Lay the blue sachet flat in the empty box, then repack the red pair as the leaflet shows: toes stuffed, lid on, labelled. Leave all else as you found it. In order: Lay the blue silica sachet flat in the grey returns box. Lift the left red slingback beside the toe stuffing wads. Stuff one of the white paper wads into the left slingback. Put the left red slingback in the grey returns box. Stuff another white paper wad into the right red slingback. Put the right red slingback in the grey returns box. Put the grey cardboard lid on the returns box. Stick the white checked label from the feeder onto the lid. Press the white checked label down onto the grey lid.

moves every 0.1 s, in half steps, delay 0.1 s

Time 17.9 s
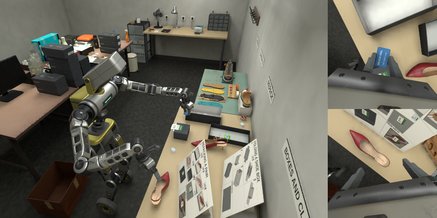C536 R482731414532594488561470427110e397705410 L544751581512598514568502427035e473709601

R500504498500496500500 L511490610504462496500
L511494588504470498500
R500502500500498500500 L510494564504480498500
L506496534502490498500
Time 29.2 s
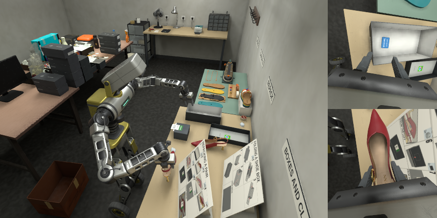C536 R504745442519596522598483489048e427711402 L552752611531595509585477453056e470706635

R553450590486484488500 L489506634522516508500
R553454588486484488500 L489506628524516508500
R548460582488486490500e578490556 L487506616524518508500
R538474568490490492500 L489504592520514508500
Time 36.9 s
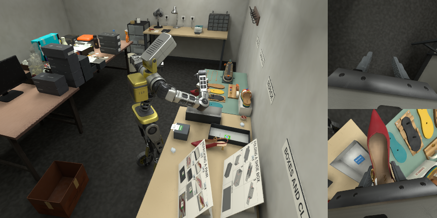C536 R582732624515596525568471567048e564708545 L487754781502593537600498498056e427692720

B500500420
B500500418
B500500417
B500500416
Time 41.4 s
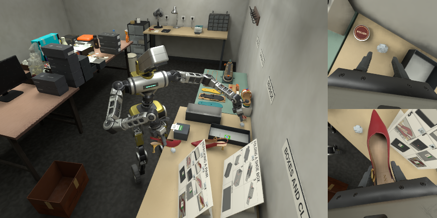C536 R494732473526596485568471433048e414708490 L658768578537593499499500400056e586700626

L500500500
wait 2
L506516498
L512534496
L518550496
L522556500502500500500
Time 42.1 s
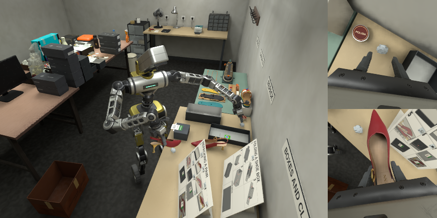C536 R494732473526596485568471433048e414708490 L659771577537593499499500400056e586703624

L518550500
L514538500
L514530500
L512526500
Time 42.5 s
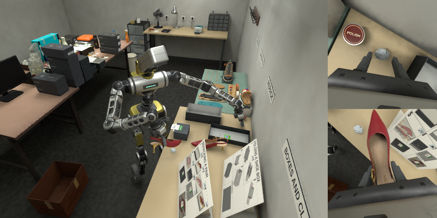C536 R494732473526596485568471433048e414708490 L663782577537593500499500400056e585711615

hold
L502504500
hold
L500500500500500500497
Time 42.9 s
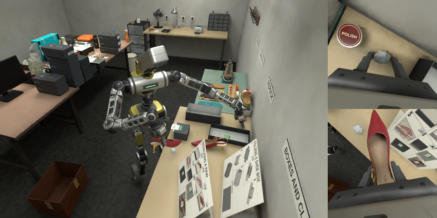C536 R494732473526596485568471433048e414708490 L665785577537593500498500400056e584713611

hold
L500500502500500500497
hold
L500500500500500500497
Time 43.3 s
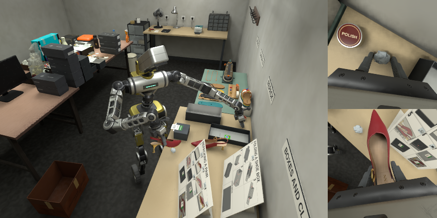C536 R494732473526596485568471433048e414708490 L665785577537593500498501400051e584713611

hold
L500500500500500500497
hold
L500500500500500500497
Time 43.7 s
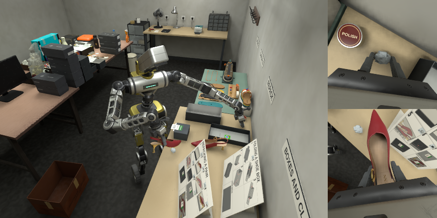C536 R494732473526596485568471433048e414708490 L665785577537593500498501400045e584713611

hold
L500500500500500500497
hold
L500500500500500500497
L500500500500500500497
L500500500500500500497
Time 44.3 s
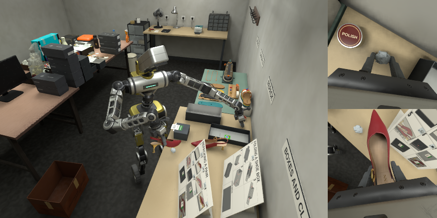C536 R494732473526596485568471433048e414708490 L665785577537593500498501400040e584713611

L500500500500500500497
L500500500500500500497
L500496500500500500497
L498478500500500500497
L500460500498500500497
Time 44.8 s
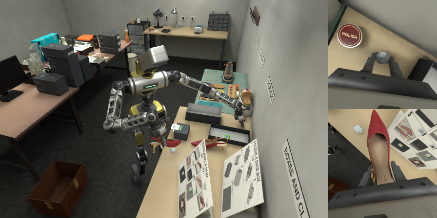C536 R494732473526596485568471433048e414708490 L665785577537593500498501400037e584713611

L498448498498502500497
L494444494496504502497
R500500498 L476448478492510508497
R500500496 L456454458486518510497
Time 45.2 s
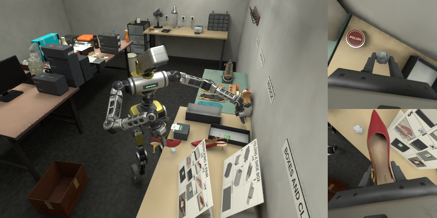C536 R494732473526596485568471433048e414708490 L664773576536593497496498400035e586707617

R500500492498502502500 L434460438482524512497
R500500490 L416464424480524512497
R500502490498502502500 L406468419480524512497
R500502488 L402472419480524512497e498482522
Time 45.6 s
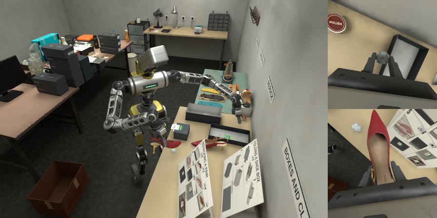C536 R494732471524596484568472432048e414707490 L648765562526594479480484403034e586701625

R500500488498502502500 L400474419480524510497e498490514
R500500486498502504500 L398476419478524510497e498492510
R500502484498504504500 L396474423478522508500e498498506
R500502484496504502500 L396476425478522508497e498508502
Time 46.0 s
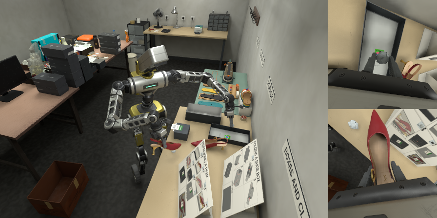C536 R494733468521596482568472432048e415706489 L626759545514591462465469412034e586697629

R500500482496504502500 L396476425478522508500
R500498482496504504500 L396474425478522506497
R500500482496504504500 L394474429478522506500
R498502482496504504500 L392474431478520506497
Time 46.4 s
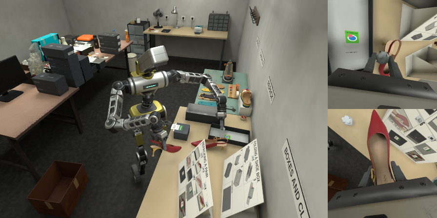C536 R494733465518596479566472430048e417705489 L603754529503584447454454424034e585700629

R498500482496504504500 L392474431478520506500
R498498482496504506500 L392474433476520504500
R500498482496504506500 L394472435476520504500
R498500480494504504500 L392470435476520504497
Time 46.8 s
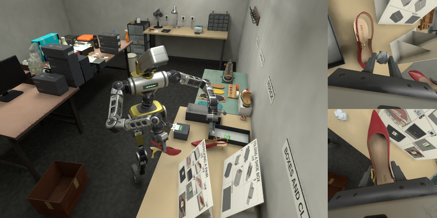C536 R493734461513596476565473429048e419704489 L580748514491574434445441441033e583710624

R496500480494504504500 L390472435476518504500
R496498482496504506500 L390472437476518502500
R498498484496504506500 L392472437476516502500
R498500484496504504500 L394472437476516502500
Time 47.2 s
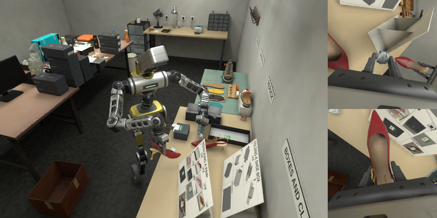C536 R493734456508596472564473428048e420702488 L556742500480561424440431460033e579722613

R496500484496504504500 L392474435478516502500
R494498484494504504500 L394474433478516502500
R496498484494504504500 L396476431478514502500
R496498486496504504500 L398480431478512500500
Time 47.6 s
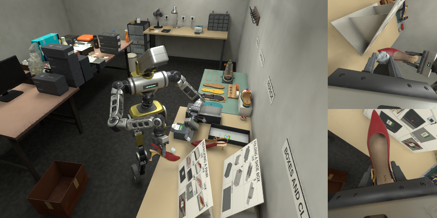C536 R492734453504595468563473427048e422701488 L533736485469547417437425480033e570733598

R498498488498504504500 L404484429480510500500
R498498490498502502500 L416488430482508500500e448516434
R498498494 L438494446488506500500
R498500496498502500500 L460498462492504500500
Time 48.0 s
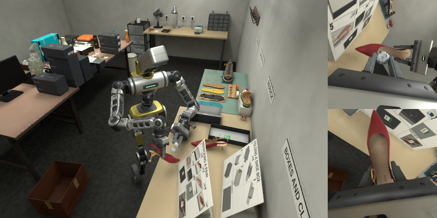C536 R491734450501594466562473426048e423700488 L513733470463536414436423495033e557739582

R500500498 L480500476
L490502486498500502500
L496502494
L498502498500500500500
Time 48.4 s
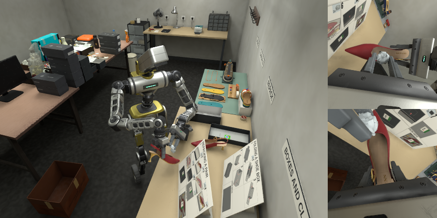C536 R491734450501594466561472426048e423700488 L508733466462533414437422498033e552740577

hold
L500500500
R500498500
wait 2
L488506488498498502496
L476512476496496502509
L470518466502496500500
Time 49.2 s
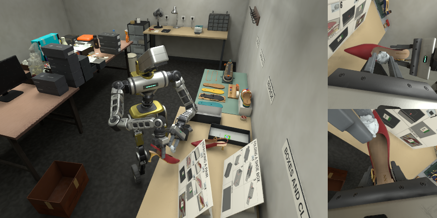C536 R491734450501594466561472426048e423700488 L507733464462532413437422498033e551740576

L472520462508496498500
L476520464508498498500
L480518470506498498500
L484514476
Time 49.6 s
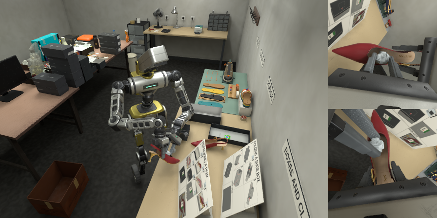C536 R491734450501594466561472426048e423700488 L501737457465535413437423494034e543740569

L484510480502500498514
hold
L500506498500500500500
hold
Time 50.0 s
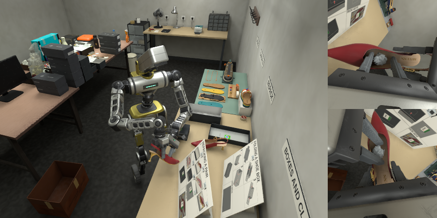C536 R491734450500594465561472426047e423700488 L498739452465537414436424493048e540739565

L502502502
L508496510
L514490520
R500498498500500500500 L516484528
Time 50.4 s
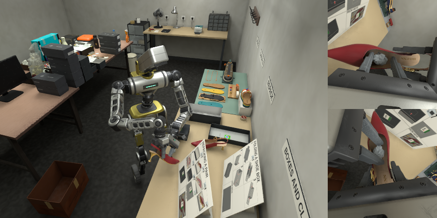C536 R491734450501594466562473426047e423700488 L498739453465537414436423493048e540740566

R500498500 L514484524500500500460
L508494510500500500460
L498506496500500500462
L494516486504500500500
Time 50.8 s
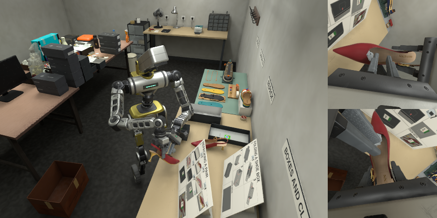C536 R491734450501594466562473426048e423700488 L501737458465537414436423493008e543740569

L492518480508502500500
L494522480512502502500e502482474
L498526482516502500500
L506524490520502500500
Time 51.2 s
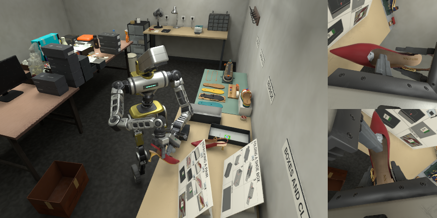C536 R491734450501594466562473426048e423700488 L500741454464541416437423489000e542738565

L510522500522504498500
L514518506518502498500
L516518508514500496500
L510510506508500498500
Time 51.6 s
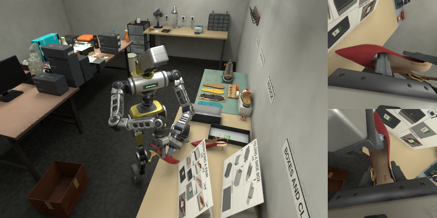C536 R491734450500594466562473426048e423700488 L502745453463553424435426480000e544735561

L506506502
hold
R496496498498500500490
R496496498498500502490
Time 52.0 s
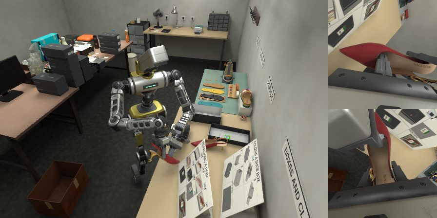C536 R491734450501594466562473426051e424700488 L502746453463556426435428477000e544734561

R496496498500502502490
R498496498500502500490
hold
L502500504
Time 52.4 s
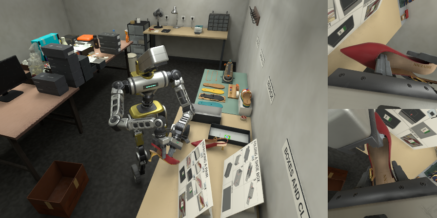C536 R491734450501594466561473426054e424700488 L503746453464556426435428477000e544734561

L502486510490498500500
L502470520482498502500
L512460540480498502500
L520456554484500500500
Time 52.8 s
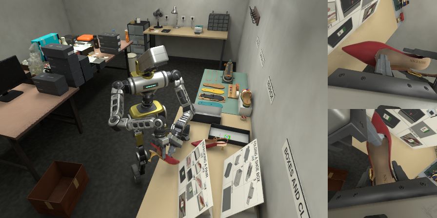C536 R491734450500594466561473426054e423700488 L503742457464550421436425482000e545736564

L522462556488504494500
R498502502500504498500 L518466552492510488515
R490516500502516492500 L508476544498518476500
R480534498506528490500 L500486534502524468529
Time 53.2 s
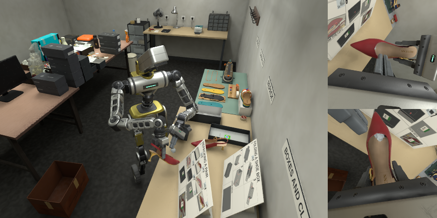C536 R491734450501594466559472424054e423700488 L508735468463546419430429491015e553738574

R470552488510538492500 L492494522502530462500
R462564482512546496500 L492496514502536458510
R464560488518550498500 L494496510504540456500
R472548498522550498500 L496498508504542458506
